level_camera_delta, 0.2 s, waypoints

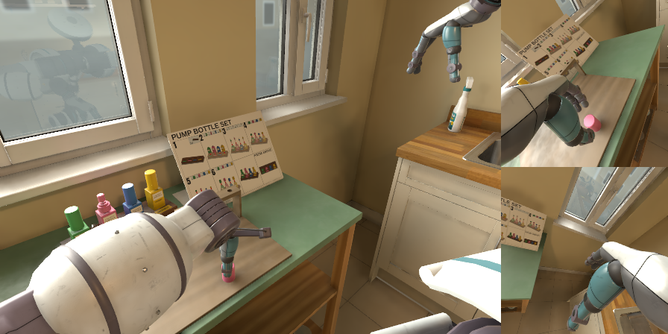R 499 136 814, 0 100 0, -24 0 97, 119, tips 21 -14 152, 30 130 154, 6 130 155. L -66 525 521, -1 100 4, 7 4 -100, 52, tips 21 -22 153, 34 -94 154, 9 -94 155. Base. Camera 1455, -1 46 89, 100 2 0

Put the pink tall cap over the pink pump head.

R500500500 L501501500500500500501t500501500i500500500m500500500
